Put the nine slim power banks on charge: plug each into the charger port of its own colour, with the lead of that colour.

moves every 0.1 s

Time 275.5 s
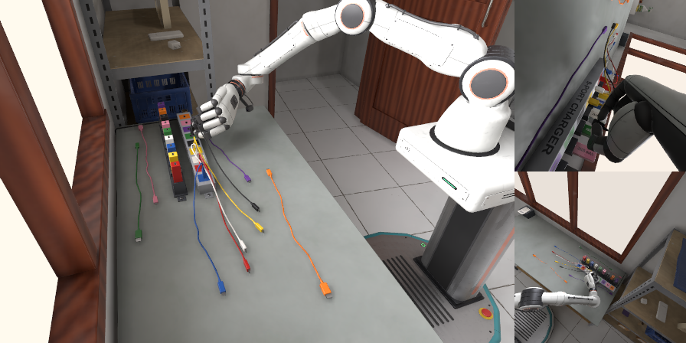C537 R449644491410538477526502403002t527547658i527577654m509564589r486561579l468560572e568555494

hold
hold
R502497498
hold
hold
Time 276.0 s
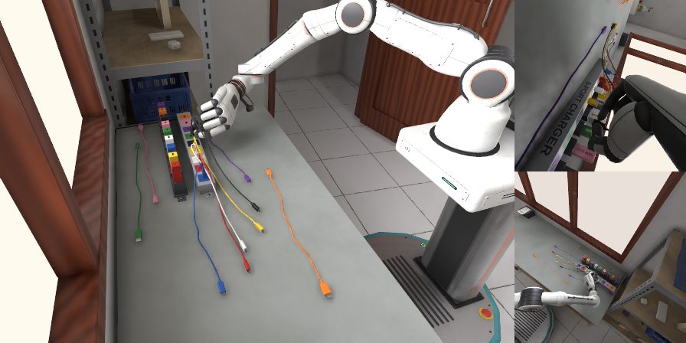C537 R449644491410538477526502403002t527547658i527577654m509564589r486561579l468560572e568554493

hold
Rt500521488i503486494l501500501
Rt501529483i504479489m500499501r500500501
Rt501530482i503478487
Ri502478486r500501500
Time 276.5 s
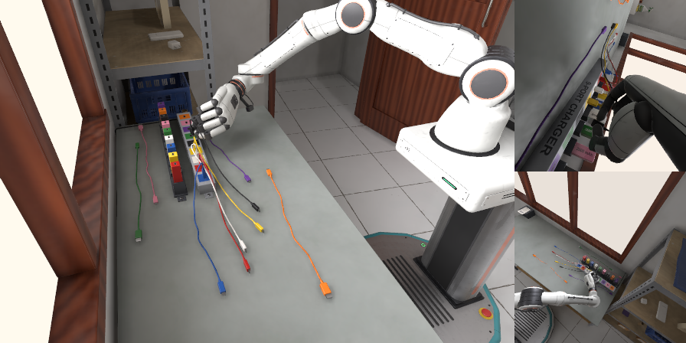C537 R449644491410538477526502403000t525547659i528572651m509563590r486561580l469560573e568554493

Rt503531480
Rt504530481i502489499m500501499l500500499
Ri501492502
hold
Rt504530481i501491501l501500500
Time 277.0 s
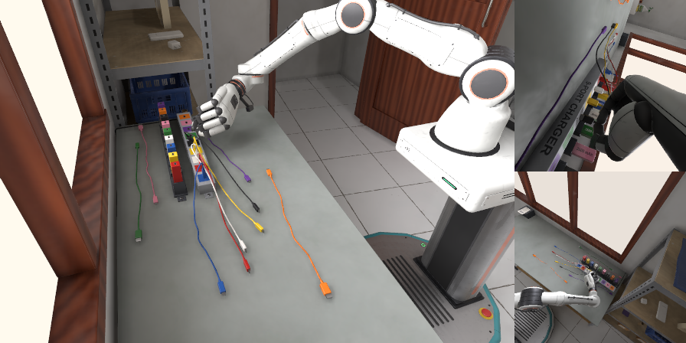C537 R449644491410538477526502403000t524551658i530563644m509564588r486562580l468560572e568554493

R501499499501498498500t504528483i501493500m500500501
R501498499503494494500t502517490i499504506m500498506r500499502l502497503
R500498499504491491500t500501495i496519511m500495509r500497508l501497508
R499499500505489490500t500493497i495523511m499499513r500497508
R499501500505490490500t500492498i496520508m499500510l500499505
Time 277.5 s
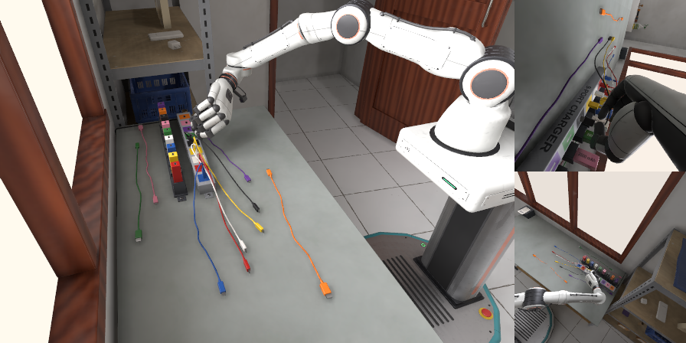C537 R449645491420551467540503408002t524548654i526583655m509561601r486558588l469556580e566561493

R499501500504492492500r500500503l500500502
R499501500503494494500t500497500m500500503r500500503l501500502
R499500500502495495500r500500503l501500502
R500500500502495496500r500500503l501500502
R502500499502497497500r500499502l500500502e499554498
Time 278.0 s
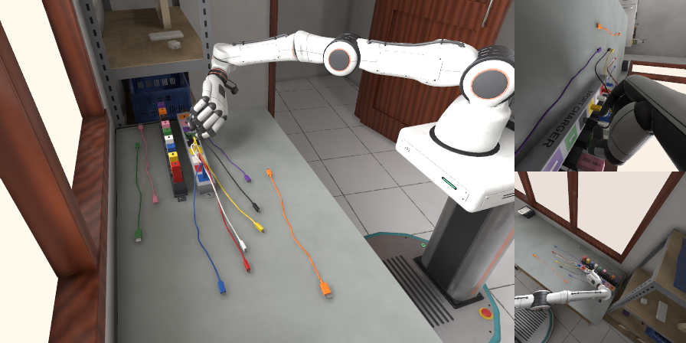C537 R449646491430561462549503413011t524543655i525589657m509561605r486558592l470556583e563582492

Rr500499502e501535499
R501499498l500499501
hold
hold
hold
hold
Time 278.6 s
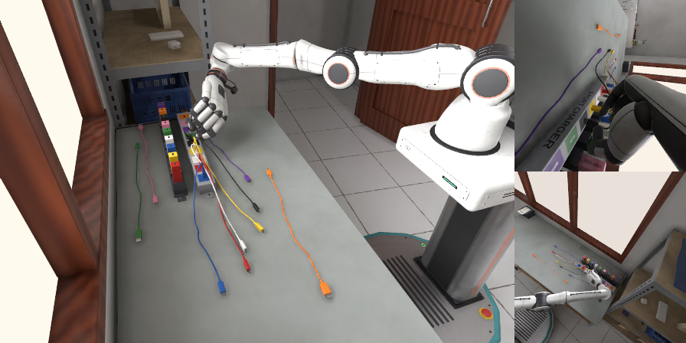C537 R449647491431562462550503414011t524543655i525589657m509561605r486557594l469555584e563592492

R502498498e500509501
R503499497e501518499 B500498500
R503499497e501518498 B500497500
R502499497e499510499 B500497500
R502499497499499500500e500501500 B500498500
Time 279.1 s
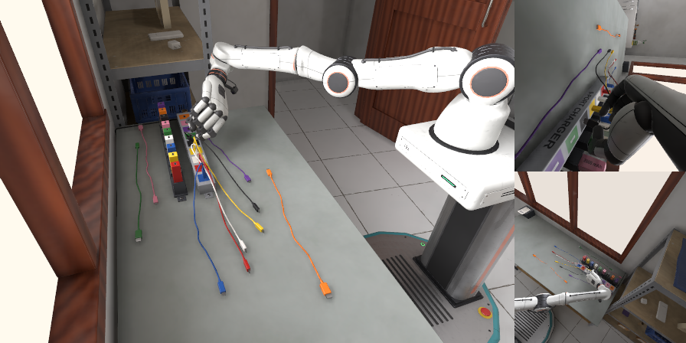C537 R449647491431562462550503414011t524543655i525589657m509561605r486557594l469555584e564598492

Re499497499 B501498500
R501498499500500500500
R501498499
hold
hold
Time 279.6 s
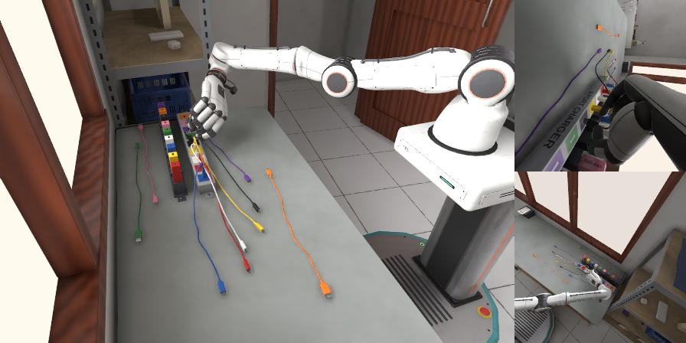C537 R449647491432562462551503414011t524543655i525589657m509561605r486557594l469555584e563599492

hold
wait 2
R501498500
R500498500
R500498500e496478503
R500498500e496473502
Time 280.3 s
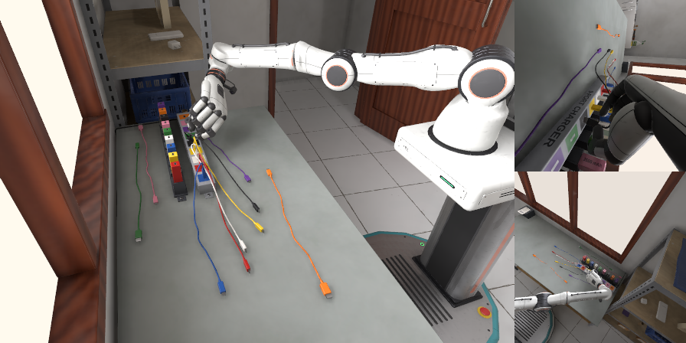C537 R448647491432562461551502414011t524543655i525589657m509561605r486557594l469555584e563594493

R501496500e497472502
R503497500e498475502
R504496500
R506497499
R507497498
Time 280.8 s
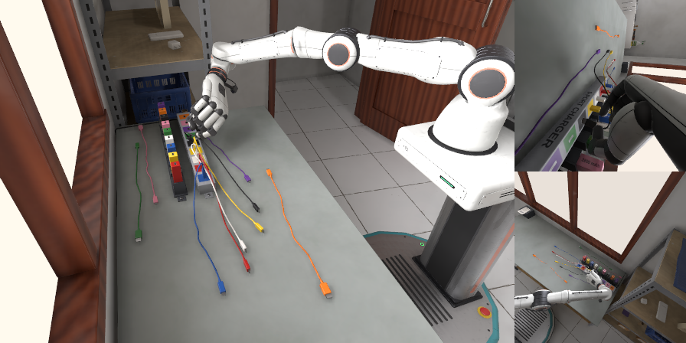C537 R450646491431562462551503414011t524543655i525589657m509561605r486557594l469555584e562579493

R507498498
R505498498
R504498498
hold
hold
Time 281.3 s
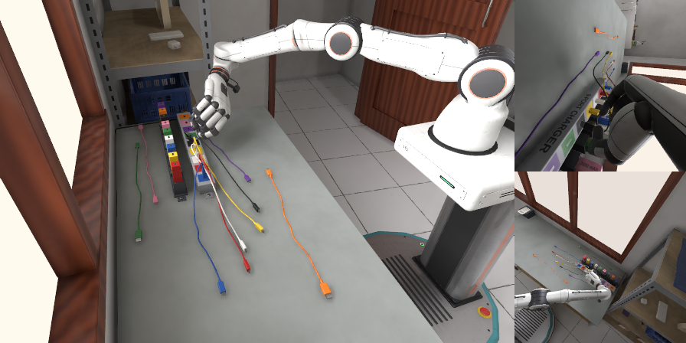C537 R451645490432562462551503414011t524543655i525589657m509561605r486557594l469555584e563572493

hold
hold
R501499498 B500499500
R502499497 B500497500
R503499495 B500496500
R504498494 B501494500
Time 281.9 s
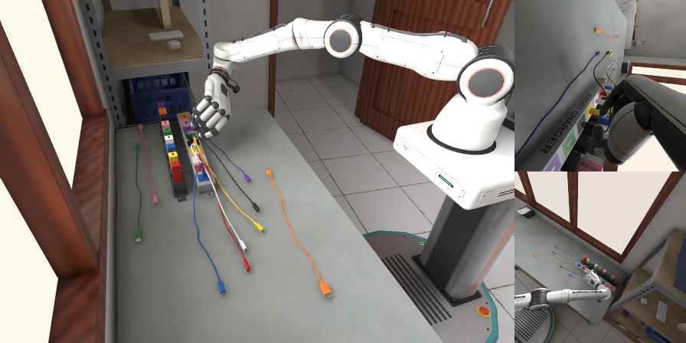C537 R451646490432562462551503414011t524543655i525589657m509561605r486557594l469555584e562570494

R504498492 B501492500
R505499491 B501491500
R506499490 B501489500
R506498488 B501488500
R506498487 B501487500
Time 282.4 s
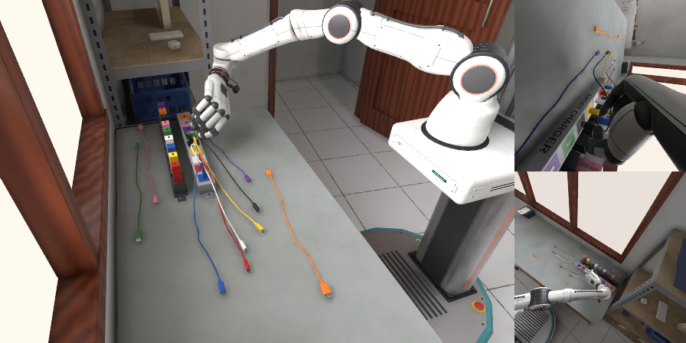C537 R451645490431562462551503414011t524543655i525589657m509561605r486557594l469555584e560562497

R507499486 B501486500
R508499485 B501485500
R507499485 B501485500
R507498484 B501484500
R508498484 B502484500
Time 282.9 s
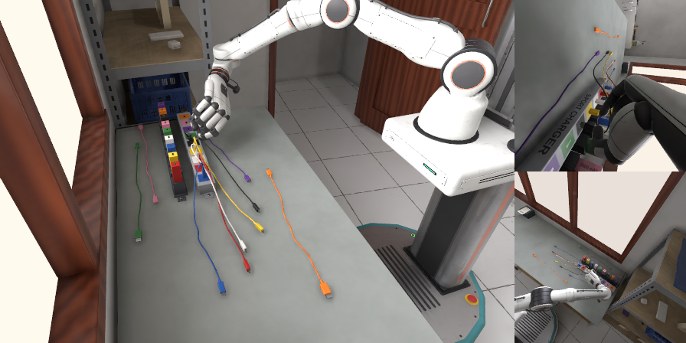C537 R451645490431562462550503414011t524543655i525589657m509561605r486557594l469555584e558553501

R508498485 B502483501
R508499484 B501484500
R508499484 B501484500
R508498485 B501485500
R506499486 B501485500
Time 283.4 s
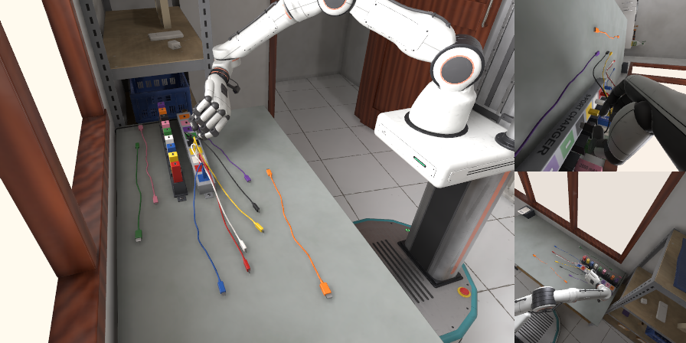C537 R451645490431562462551503414011t524543655i525589657m509561605r486557594l469555584e556546505

R506499487 B501487500
R506499488 B501488500
R506498489 B501489500
R505498490 B501490500
R505499492 B501491500
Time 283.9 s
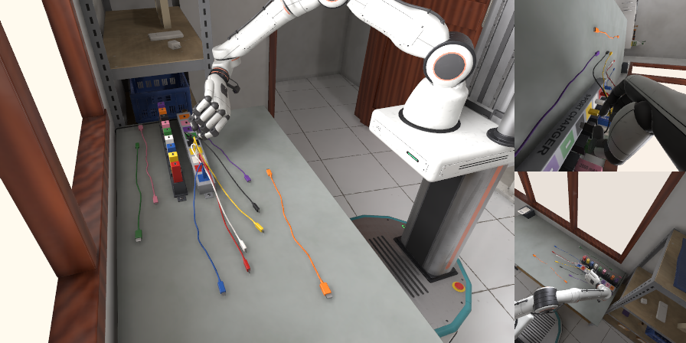C537 R451645489431562462551503414011t524543655i525589657m509561605r486557594l469555584e555542508

R504499493 B501493500
R503499495 B501494500
R502499496
R502499498 B500498500
hold
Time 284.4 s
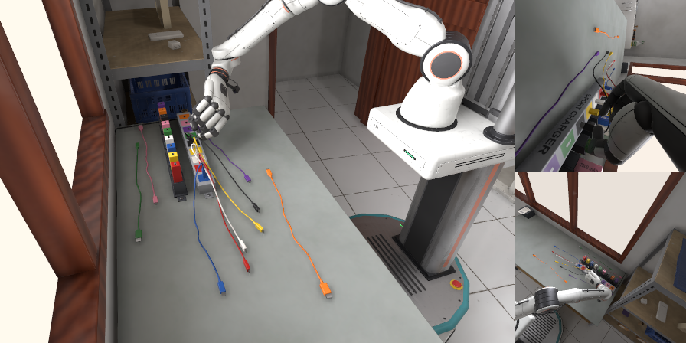C537 R451645490432562462551503414011t524543655i525589657m509561605r486557594l469555584e554540510

hold
hold
hold
R499500500501496497500
R498501501502492493500
R496502502502491492500
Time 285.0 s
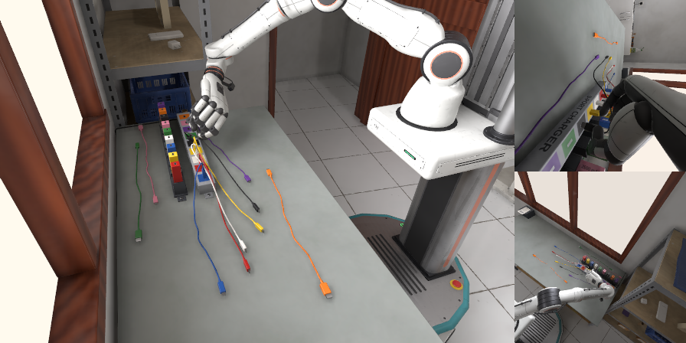C537 R451646490439567458557500418011t524543655i525589657m509561605r486557594l469555584e552545510

R495504503502491492500
R494505504502491492500
R494506504502492493500
R494505503501494495500
R496504501501496497500
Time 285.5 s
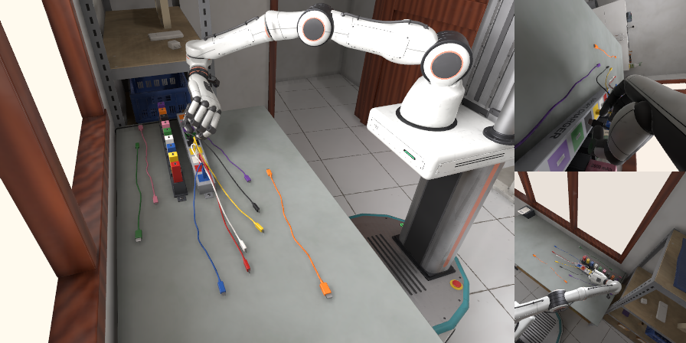C537 R448649492454575452568495427011t524543655i525589657m509561605r486557594l469555584e545567510

R498503499501498498500
R498501496
R498501496
R498500497
hold
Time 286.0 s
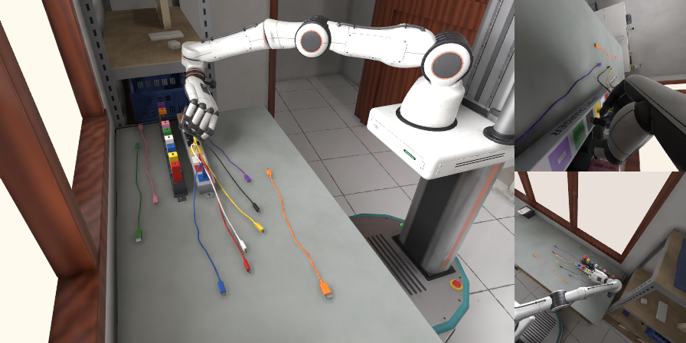C537 R447651491457576452569494428011t524543655i525589657m509561605r486557594l469555584e543575509

hold
hold
Rt500502499i500499499
R502499500t501506498i501495498m500501497r500500498l501501498
Rt500502499i500498499m500501500r499500500l501500500
Rt501505498i501495498m500500498r500500498l501501498
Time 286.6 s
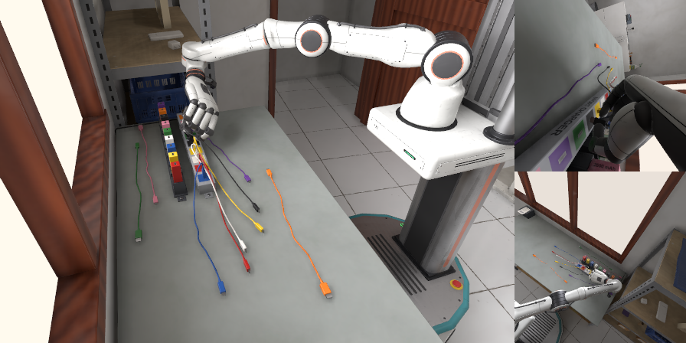C537 R447651491456576452569494428004t525548653i526585655m509562603r486557592l470556583e544575510

Rt500499501i500501501m500500502r500500501l500500501
Rt500500501i500499500m500500501r500500501
Rt499499502i499500502m500500502
Rt499504501i500496501
hold
Rt500505500i501495500
Ri500495500
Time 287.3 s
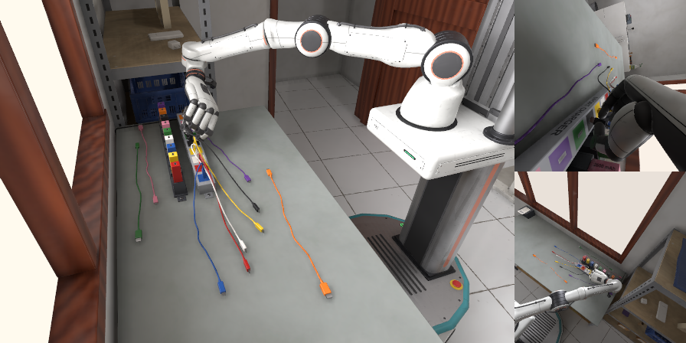C537 R447651491456576452569494428000t524551655i526583658m509561605r486557594l470556584e544575510

Rt500500499i500498499
Rt501505496i501493495m500501497r500500497l501500498
Rt502511494i503489493m500499495r500500496l501501496
Rt502513493i503488493m500500495r500500496
Ri502487494m500500495r500500496l501501496
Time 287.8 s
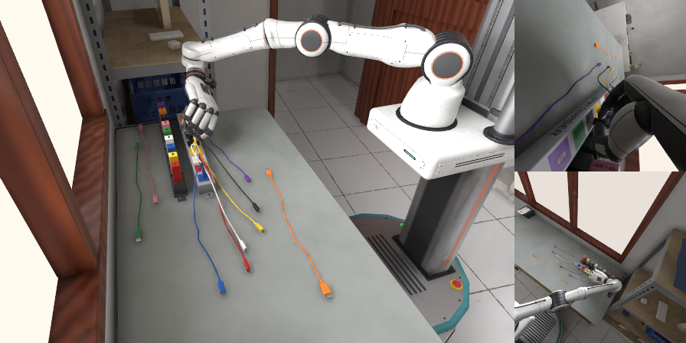C537 R447651491456576452569494428000t525551654i527582657m509561600r486557589l470557580e543575510

Rt501513494m500500495r500500496l501501497
Ri502487493m500500496r500501496l500501497
Rm500500496r500501496l500501497
Rm500500496r500501496l500501497
Rm500500496r500501496l500501497
